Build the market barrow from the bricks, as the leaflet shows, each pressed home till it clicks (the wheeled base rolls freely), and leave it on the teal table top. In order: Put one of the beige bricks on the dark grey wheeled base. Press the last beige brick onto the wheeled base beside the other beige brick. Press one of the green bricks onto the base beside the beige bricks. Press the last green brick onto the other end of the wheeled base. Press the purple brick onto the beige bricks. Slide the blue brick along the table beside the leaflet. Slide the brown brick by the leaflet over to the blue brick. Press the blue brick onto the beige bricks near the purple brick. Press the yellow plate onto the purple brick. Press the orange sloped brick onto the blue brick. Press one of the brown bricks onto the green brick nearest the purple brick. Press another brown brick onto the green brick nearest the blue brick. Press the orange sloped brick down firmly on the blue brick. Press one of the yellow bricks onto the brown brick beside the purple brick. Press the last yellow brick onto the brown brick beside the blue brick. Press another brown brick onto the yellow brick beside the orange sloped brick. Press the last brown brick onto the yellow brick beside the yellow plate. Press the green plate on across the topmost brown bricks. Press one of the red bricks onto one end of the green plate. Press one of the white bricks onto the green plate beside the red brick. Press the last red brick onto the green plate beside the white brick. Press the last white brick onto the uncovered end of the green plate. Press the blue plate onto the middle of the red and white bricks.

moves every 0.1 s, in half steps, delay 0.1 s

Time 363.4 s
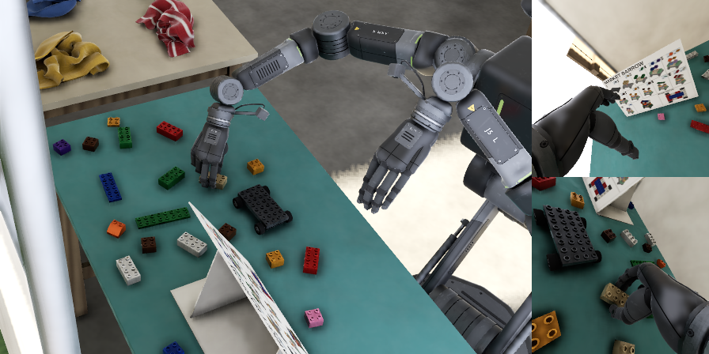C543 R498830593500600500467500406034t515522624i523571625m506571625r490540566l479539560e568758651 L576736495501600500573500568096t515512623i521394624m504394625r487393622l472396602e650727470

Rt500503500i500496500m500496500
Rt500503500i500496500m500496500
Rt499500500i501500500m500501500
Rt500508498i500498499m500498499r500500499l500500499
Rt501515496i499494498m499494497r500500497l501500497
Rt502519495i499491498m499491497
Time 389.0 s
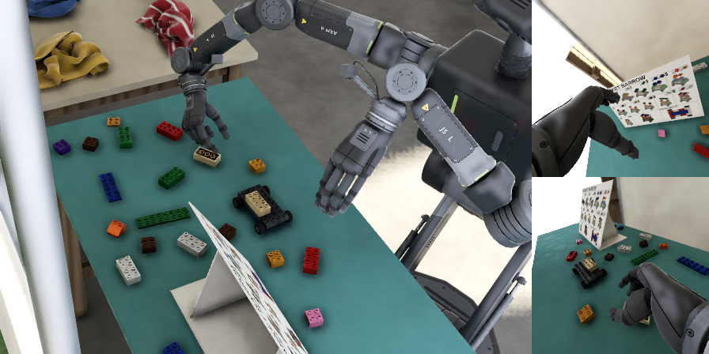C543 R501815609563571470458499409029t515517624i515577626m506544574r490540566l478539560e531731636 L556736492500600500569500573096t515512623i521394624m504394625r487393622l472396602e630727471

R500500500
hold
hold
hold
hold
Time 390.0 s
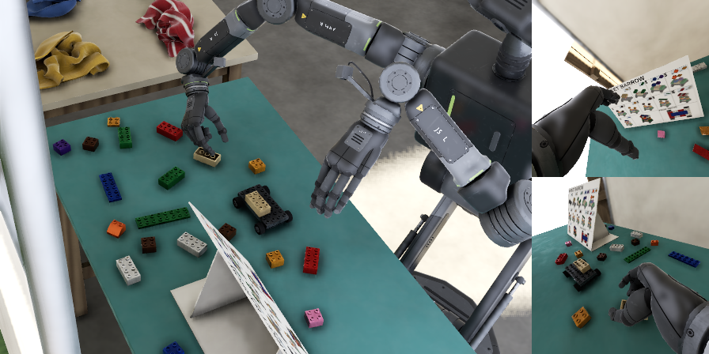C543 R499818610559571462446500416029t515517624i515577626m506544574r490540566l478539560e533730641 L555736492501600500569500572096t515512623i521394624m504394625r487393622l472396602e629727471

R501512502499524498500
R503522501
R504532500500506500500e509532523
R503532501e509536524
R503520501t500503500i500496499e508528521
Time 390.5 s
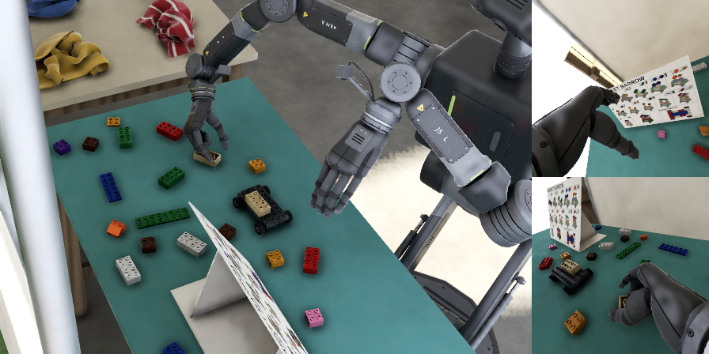C543 R499824610554571454435500424029t515517624i515577626m506544574r490540566l478539560e535732646 L555736492501600500569500572096t515512623i521394624m504394625r487393622l472396602e629727471

R503508501t500505500i500494499e503516512
Ri500495500e503508505
Rt500504500i500496500
Rt500504500i500496500
Ri500495500
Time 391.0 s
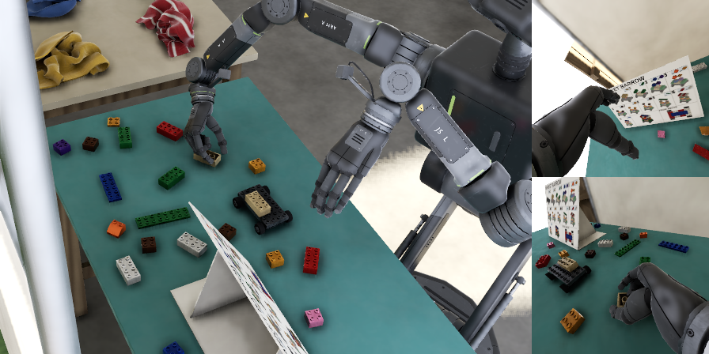C543 R499827610554571454435500424020t515522624i515571625m506544574r490540566l478539560e537736648 L555736492501600500569500572096t515512623i521394624m504394625r487393622l472396602e629727471

Rt500504500i500496500
Rt500504500i500496500
Rt500504500i500495500
Rt500504500
Rt500504500i500495500
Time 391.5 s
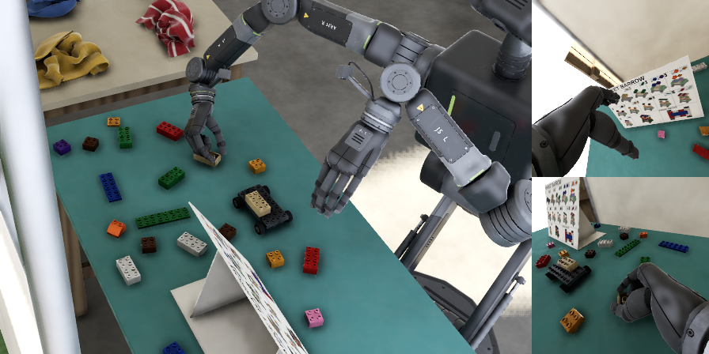C543 R499827610554571454435500424011t515528624i515564625m506544574r490540566l478539560e537736648 L555736492501600500569500572096t515512623i521394624m504394625r487393622l472396602e629727471

Rt500504500i500495500
Rt500504500i500495500
Rt500504500i501495500
Rt500504500i501495500
Rt500504500i501495500
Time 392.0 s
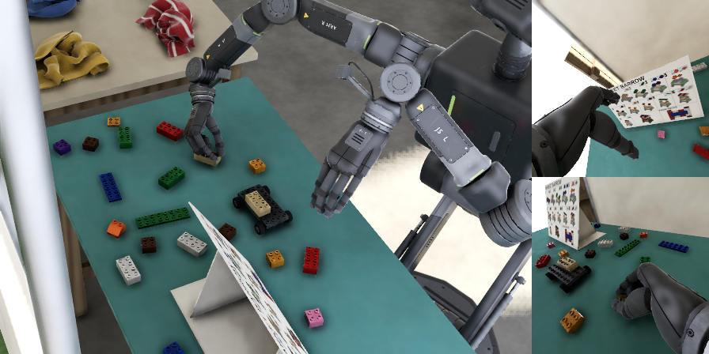C543 R499827610554571454435500424002t515533624i516558626m506544574r490540566l478539560e537736648 L555736492501600500569500572096t515512623i521394624m504394625r487393622l472396602e629727471

Rt500504500i500495500
Rt500504500
Rt500504500i500497499
Rt500505500
Rt500503499i501496499
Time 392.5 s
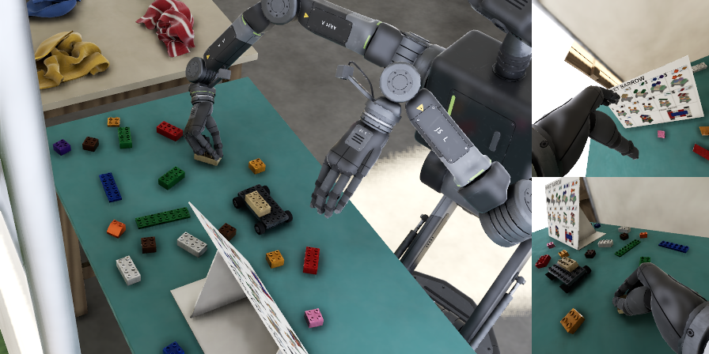C543 R499827610554571454435500424000t515539625i516552626m506544574r490540566l478539560e537736648 L555736492501600500569500572096t515512623i521394624m504394625r487393622l472396602e629727471

Rt501509496i502489496m500500498r500500498l501501498
R503494501t501513495i503485494m500500497r500500497l501501497
R502480499t501510496i502488495m500500497r500500497
R503464496501500502500t501512496i501487495m500500497r500500497l501500497
R506450495506498513500t501515495i501485494m500500497r500500497
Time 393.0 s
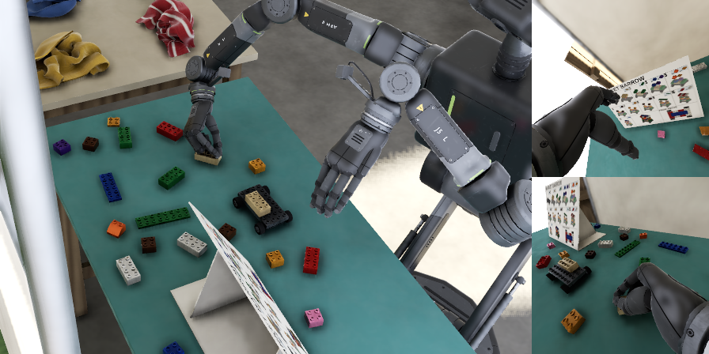C543 R499825610554571454435500424000t515540624i518550625m506544571r490540563l479540557e537735648 L554736492501600500569500572096t515512623i521394624m504394625r487393622l472396602e629727471

R509444496511498523500t502518493i504482492m500500497r500500497l500500498
R510456497520496537500t502517494i503484493m500500497r500500497l500500498
R512476497525496548500t502516494i501486494m500500497l500500498e519412484
R513496496530494554500t503520492i504482492m500500497r500501497l500501498
R513504496531492556500t502511496i502490496m500500497l500501498
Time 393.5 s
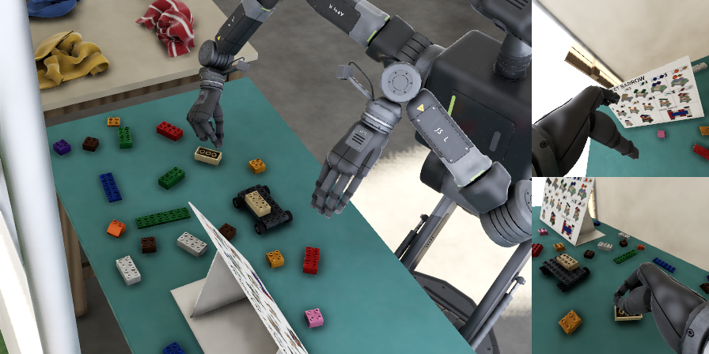C543 R499817609532589467438493422000t514541624i517550625m506544566r490540559l479540553e539715645 L555736491501600500569499572096t515512623i521394624m504394625r487393622l472396602e630727471

R513508496532492553500t501503499i501498499m500500497r500501497l500501498 L503498501
R513508496531494552500i501498499m500501499r500501499l500501499
R513508496526494541500t500503499m500500502r500501501l500500501e539506554
R511504495517494525500m500500503r500500502l501499502e525514539
R504502498512496516500m500499503r500500503l501499503e517512527
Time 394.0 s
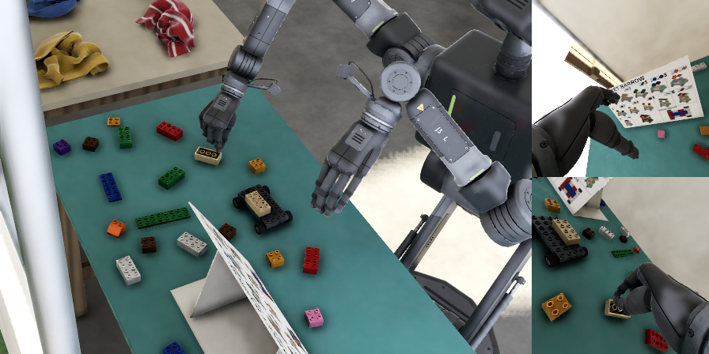C543 R501820609494599492446489417000t514540624i517552625m506544565r490542558l478541552e550708655 L555736492501600500569500572096t515512623i521394624m504394625r487393622l472396602e629727471

R502502499509498514500m500500502
R502502499509500514500e520524533
R500500500509500514500t501502498m500500501e525528539
R507500497508498512500
R513500494507496510500
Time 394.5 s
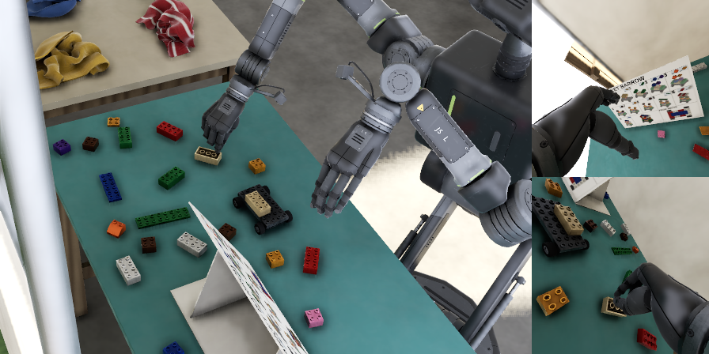C543 R500820609482598499448490415000t514540624i517551625m506544568r490542560l479540554e555714663 L555736492501600500569500572096t515512623i521394624m504394625r487393622l472396602e629727471

R510502493508496512500
R506506495514496520500
R507510492520496528500e459474442
R506510495525496534500e462488449
R508512494528496540500
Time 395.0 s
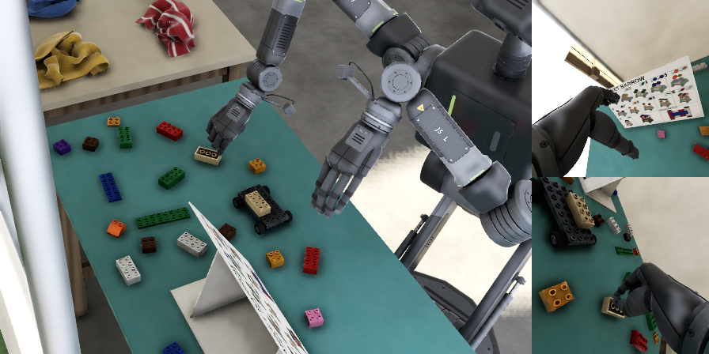C543 R502822608467594509452492412000t515540623i518551625m506544568r490542560l479540555e550709656 L555736492501600500569500572096t515512623i521394624m504394625r487393622l472396602e629727471

R511516495533494546500
R512522497534494544500
R510524497529496537500
R505526497518498524500
R504528500
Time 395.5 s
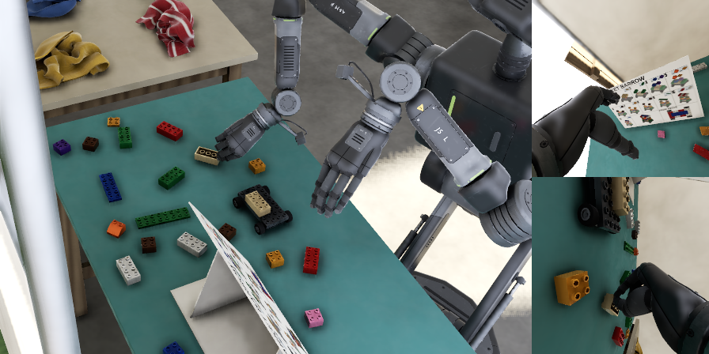C543 R502826608438573529457499409000t515540623i518551625m506544568r490542560l479540555e541717649 L555736492501600500569500572096t515512623i521394624m504394625r487393622l472396602e629727471

R501524502
R502518499
R502510499
hold
hold
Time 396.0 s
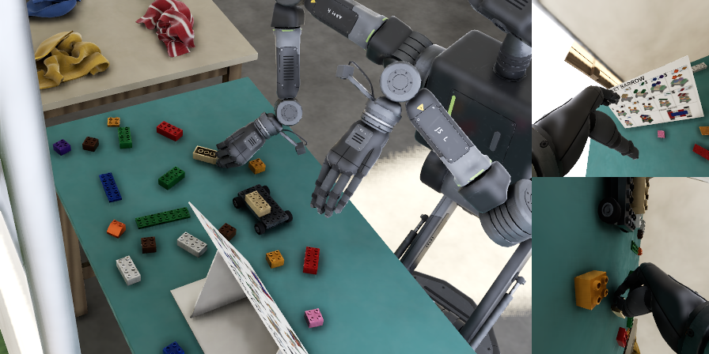C543 R502832608436571530458500409000t515540623i518551625m506544568r490542560l479540555e541727652 L555736492501600500569500572096t515512623i521394624m504394625r487393622l472396602e629727471

R507484497
R513468494
R516448492498500496500
R516430492496500491500t500503500i500498500
R512408492491500482500t500493502i499509502m500500502r500499502l500500501
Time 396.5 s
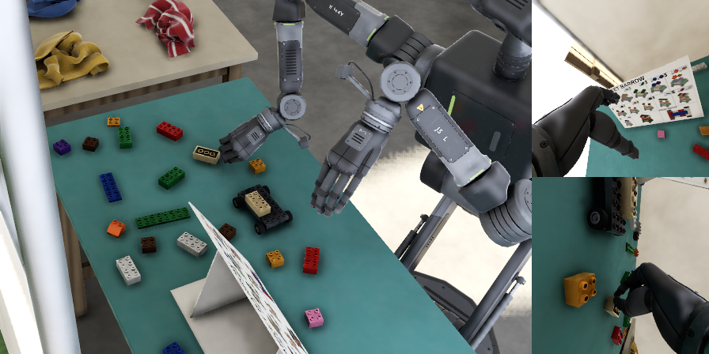C543 R504825607437572529458500409000t515539623i518551625m506544568r490542560l479540555e541720650 L555736492501600500569500572096t515512623i521394624m504394625r487393622l472396602e629727471

R510392493490500474500t500474503i498528503m500500504r500498503l500499503
R506384495487500468500t500462501i498538501m500500506r500499505l500499504
R505384497484500466500t500469499i499532498l500499504e611392522
R507388501483502464500r500500502l500500502e621432558
R505390502483502464500r500500501e616468575
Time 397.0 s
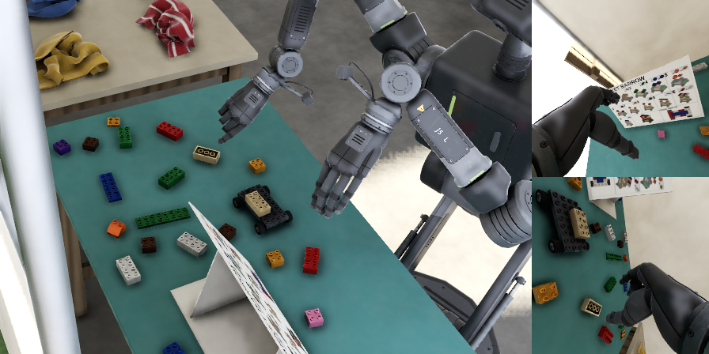C543 R507799605456588520458500409049t514503625i515590627m506544574r490540565l479539559e556688643 L555736491501600500569499572096t515512623i521394624m504394625r487393622l472396602e629727471

R506408499485500465500e589506579
R504428500487500468500e560530573
R503460501492500479500e528530549
R503484496t501501500i500499500e508516521
Re498506505
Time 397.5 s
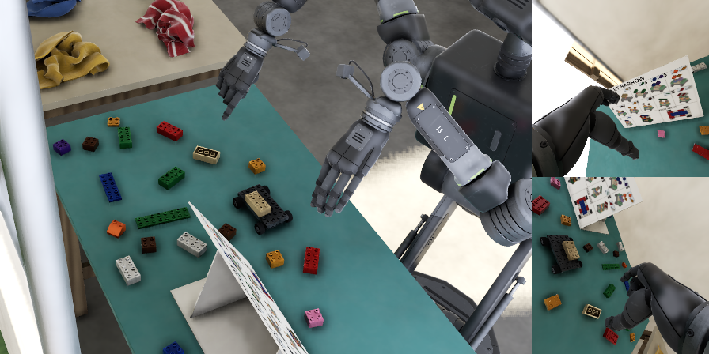C543 R508782606478597510457500410054t514500624i515594626m506544574r490540566l478539559e577688660 L555736492501600500569500572096t515512623i521394624m504394625r487393622l472396602e629726471

R503498496
hold
hold
hold
R507502492499496498500
R516510481498490492500
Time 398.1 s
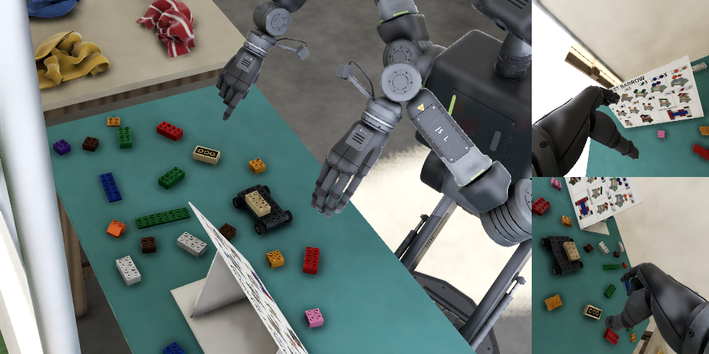C543 R509782605479597510458500409053t515501624i515593626m506544574r490540566l478539559e577688661 L555736492500600500569500572096t515512623i521394624m504394625r487393622l472396602e629726471

R526518467498484487500
R538524455497478484500
R551528445495470480500
R560528436494462478500
R568526430493454477500e449582522
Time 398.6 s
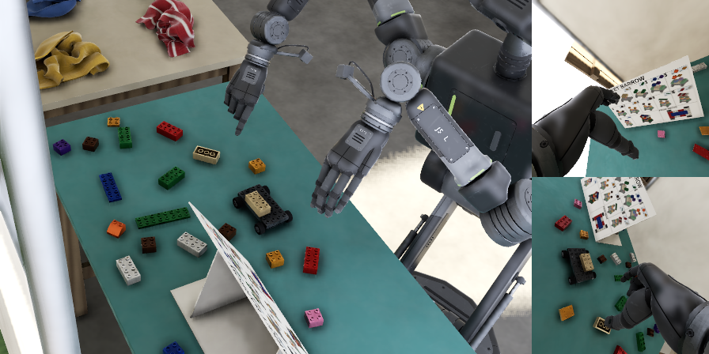C543 R516787597488599505472502404053t515501624i515593626m506544574r490540566l478539559e571695664 L555736492501600500569500572096t515512623i521394624m504394625r487393622l472396602e629726471

R576522428493448477500e445594520
R583514427494442478500e441602511
R584508431495440480500e438602496
R584500435494436483500e438604486
R581494441494434487500e437608475
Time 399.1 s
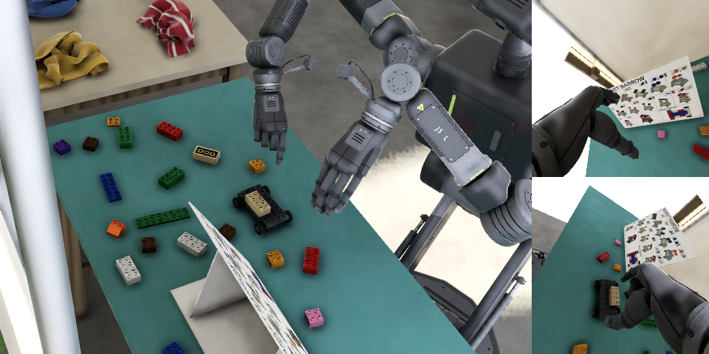C543 R535792579506600499518498402052t515501624i515593626m506544574r490540566l478539559e558717667 L555736492501600500569500572096t515512623i521394624m504394625r487393622l472396602e629726471

R573490449495434494500e441602464
R566486457496434497500
R557484466496436500500
R548480470495440504500
R538480477495446509500
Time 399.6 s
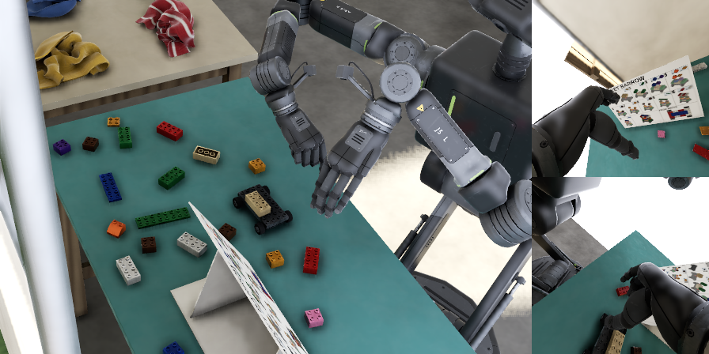C543 R552791568512599501564493423052t515501624i515593626m506544574r490540566l478539559e543743657 L555736492501600500569500572096t515512623i521394624m504394625r487393622l472396602e629727471

R531482481495450509500
R523482482497458508500
R517484485498464510500
R513486489498472510500
R510490493499480507500
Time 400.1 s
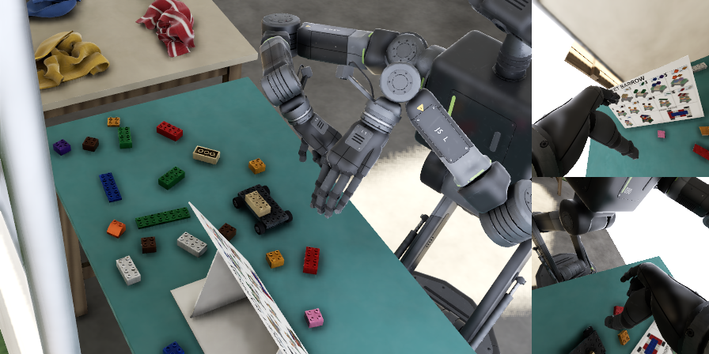C543 R559786562504600501592497461052t515501624i515593626m506544574r490540566l478539559e535757642 L555736492501600500569500572096t515512623i521394624m504394625r487393622l472396602e629727471

R506492495500488504500e494516478
R504496498499494503500
hold
R503498501
hold
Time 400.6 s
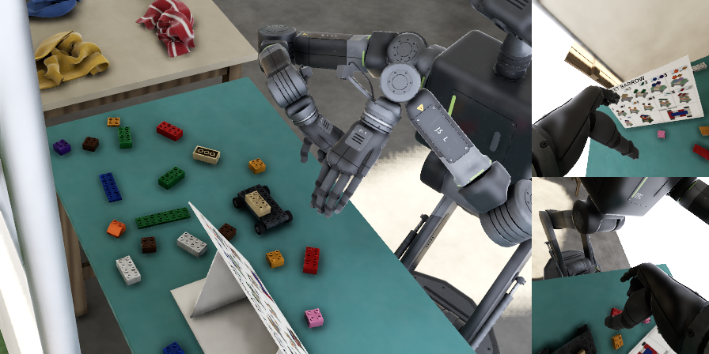C543 R560785561500600500596500470052t515501624i515593626m506544574r490540566l478539559e533760637 L555736492501600500569500572096t515512623i521394624m504394625r487393622l472396602e629726471

hold
R503518496513500496500
R502540495529500491500
R501560493542500486500
R500570491549500486500
R502578490552500484500
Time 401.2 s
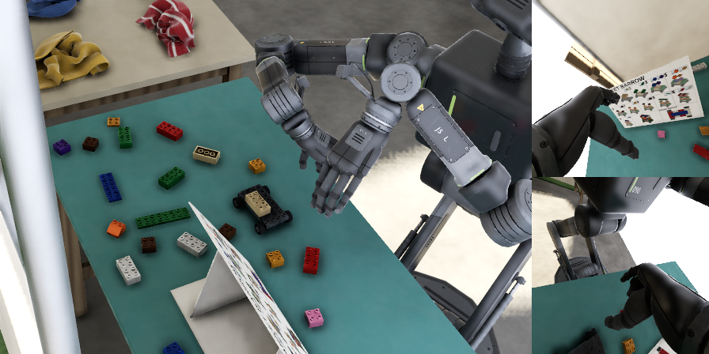C543 R560792561506599516595500470052t515501624i515593626m506544574r490540566l478539559e532765630 L555736492501600500569500572096t515512623i521394624m504394625r487393622l472396602e629726471

R502578490553500486500e496528431
R501574493550500485500e492510437
R499566494547500486500e491500440
R502556495539500488500e495502447
R503542496528500493500e497500457
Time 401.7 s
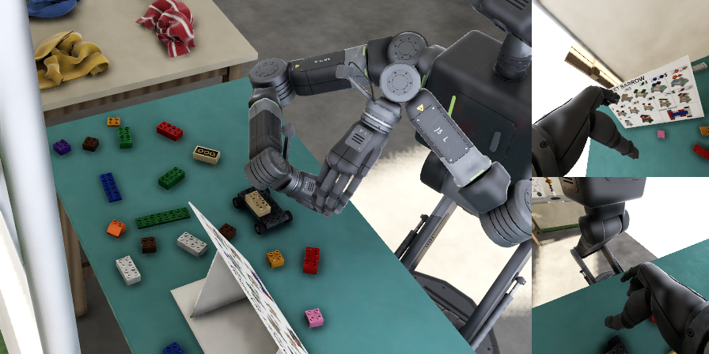C543 R560811561519580557595499470052t515501624i515593626m506544574r490540566l478539559e531772613 L555736492501600500569500572096t515512623i521394624m504394625r487393622l472396602e629726471

R502524499516500497500
hold
hold
hold
B500498500
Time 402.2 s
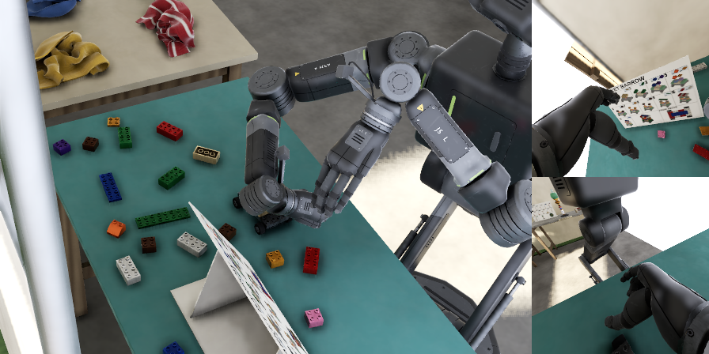C543 R560816561522570568595499470052t515501624i515593626m506544574r490540566l478539559e530772608 L555736492501600500569500572096t515512623i521394624m504394625r487393622l472396602e629726472

B501492500
B502483500
B503474500
B503465500
B504459500
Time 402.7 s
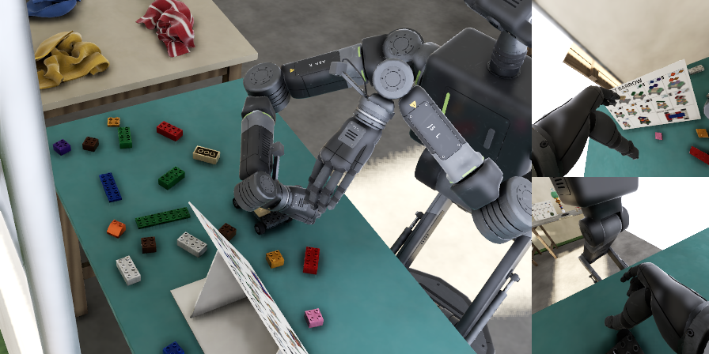C543 R555816564521571568595500470052t515501624i515593626m506544574r490540566l478539559e525772612 L550736495500600500569500572096t515512623i521394624m504394625r487393622l472396602e624726476

B504452500
B505448500
B505444500
B506441500
B506440500
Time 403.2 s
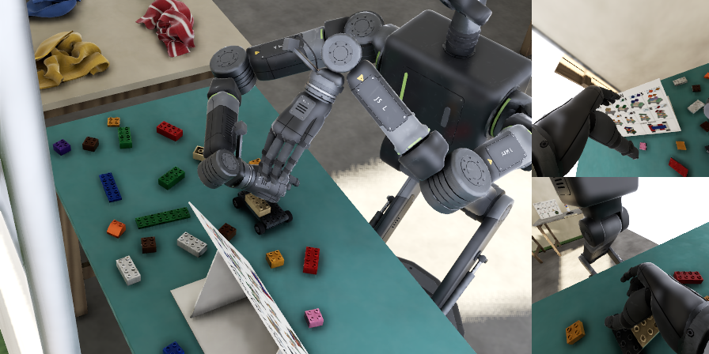C543 R534816581521571567595500470052t515501624i515593626m506544574r490540566l478539559e505772628 L529736512500600500569500572096t515512623i521394624m504394625r487393622l472396602e603726492

B506440500
B505442499
B505443499
B505448500
B505454500
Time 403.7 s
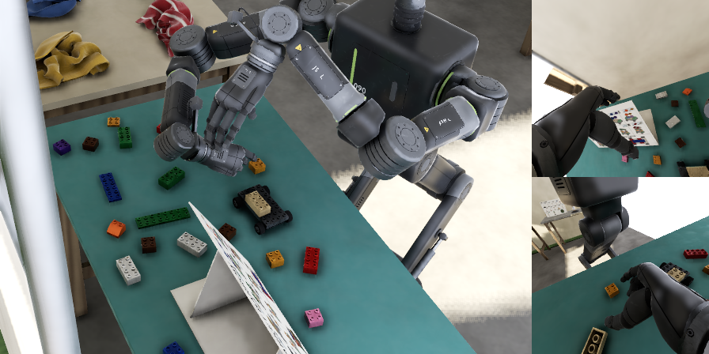C543 R511816599522571567595499470052t515501624i515593626m506544574r490540566l478539559e480772648 L506736530501600500569500572096t515512623i521394624m504394625r487393622l472396602e578726512

B504462500
B503468500
B502476500
B501485500
hold
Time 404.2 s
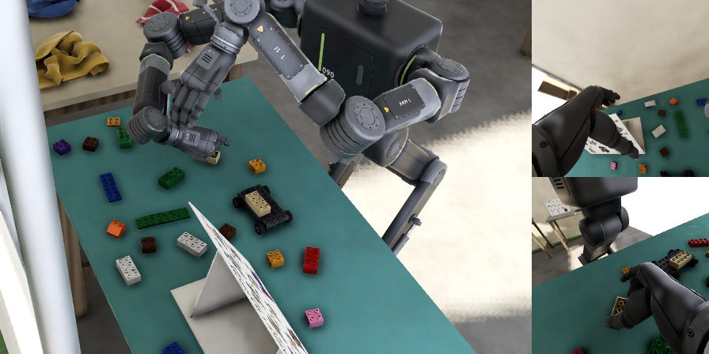C543 R493816613522571567595499470052t515501624i515593626m506544574r490540566l478539559e464772660 L488736544501600500569499572096t515512623i521394624m504394625r487393622l472396602e563727524

hold
hold
hold
hold
hold
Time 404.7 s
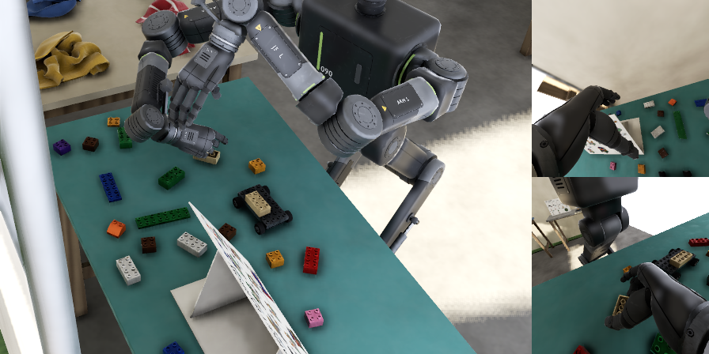C543 R493816614521571567595500470052t515501624i515593626m506544574r490540566l478539559e463772661 L488736544500600500569499572096t515512623i521394624m504394625r487393622l472396602e562726525

hold
hold
hold
hold
hold
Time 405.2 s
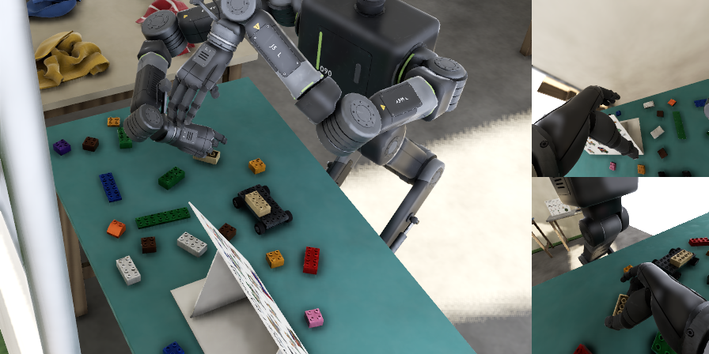C543 R492816614522571567595500470052t515501624i515593626m506544574r490540566l478539559e463772661 L487736545501600500569500572096t515512623i521394624m504394625r487393622l472396602e561726525

R502518499
R501534497
R501530497
hold
hold
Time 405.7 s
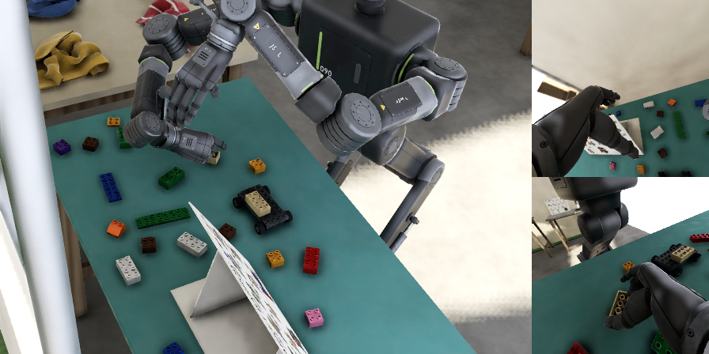C543 R492821614522571567595499470052t515501624i515593626m506544574r490540566l478539559e464774660 L487736545501600500569500572096t515512623i521394624m504394625r487393622l472396602e561726525

hold
R504514500
R504530500
R504540500
R502540499
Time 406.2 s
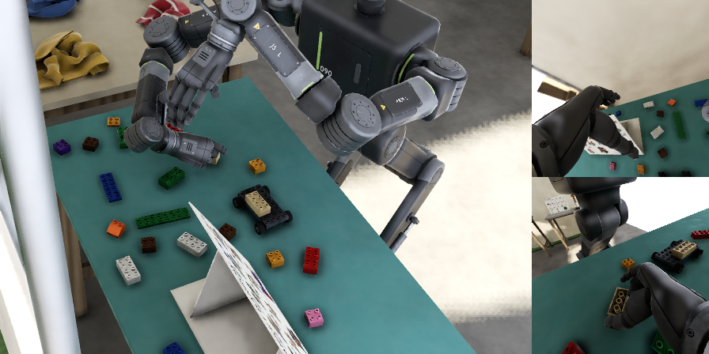C543 R492825614522571567595500470052t515501624i515593626m506544574r490540566l478539559e464776660 L487736545501600500569500572096t515512623i521394624m504394625r487393622l472396602e561726525

R502534499
R503522501t500503500i500498500
R504510500t500506500i500496500
hold
R502498499t500505500i500496500
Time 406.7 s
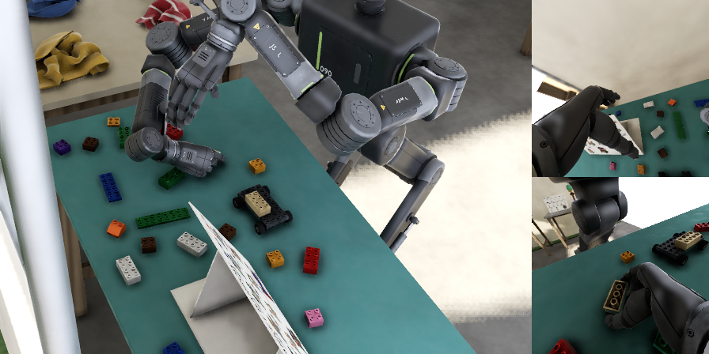C543 R492832614522571567595500470047t515505624i515590626m506544574r490540566l478539559e466779658 L487736545501600500569500572096t515512623i521394624m504394625r487393622l472396602e561726525

Rt500505500i500496500
Rt500505500i500496500
Rt500504500i500496500
Rt500501500i500499500
Rt500508500i500492500m500500499r500500499l501500499
Rt501517499i501483499m500500497r500500497l501500497
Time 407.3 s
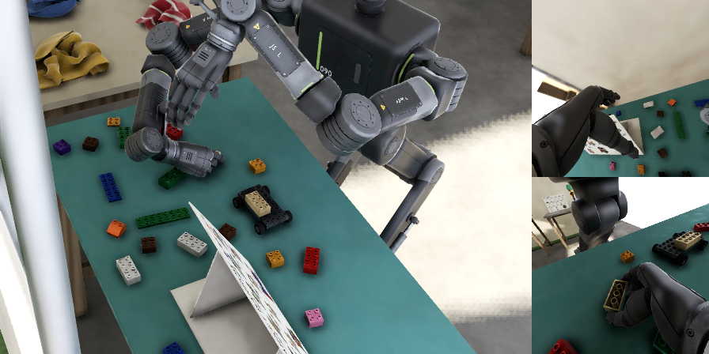C543 R492832613522571567595500470040t515510624i515586626m506544574r490540566l478539559e466779658 L487736545501600500569500572096t515512623i521394624m504394625r487393622l472396602e561726525

R503494501t501522497i501478497
R503480501m500500497r500500497l501500497
R503462501496500502500t501523496i502478497m500500497r500500497
R504448503479500508500t501523497m500500497l500500498
R504446505460500513500m500500497r500500497l500500498
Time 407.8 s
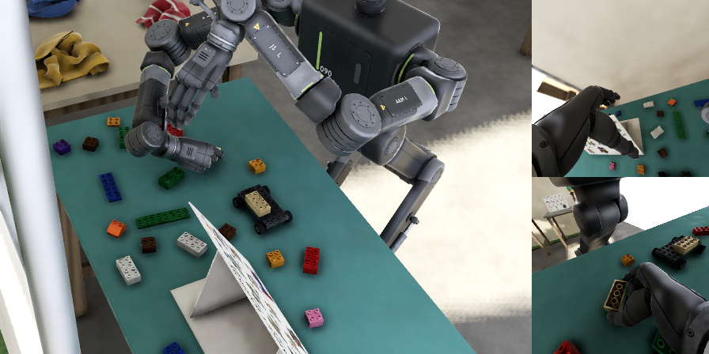C543 R492827613521572566595500470037t515512624i515584625m506544569r491540561l480539555e465778659 L487736545501600500569499572096t515512623i521394624m504394625r487393622l472396602e561726525

R504460509444500518500e490456587
R505480511439500520500m500500497r500501497l500501498e499458596
R505494511436500519500e509460602
R505498511434500520500t502523497m500500497l500501498
R505502511434500520500r499501499
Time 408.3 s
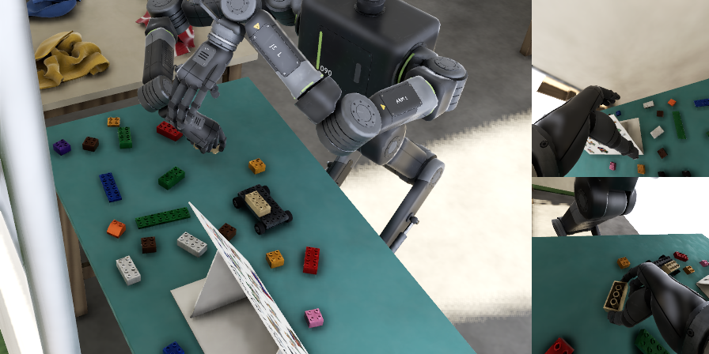C543 R492822614507597523595500470037t514511624i515584625m506544565r491541558l479540552e464768680 L487736545501600500569499572096t515512623i521394624m504394625r487393622l472396602e562726525

R506504513436500519500
R506506513435500518500m500501499r499501499l500501499
R505506511433500519500
R507508510433500519500
R507510510436500519500t502523497r500501499
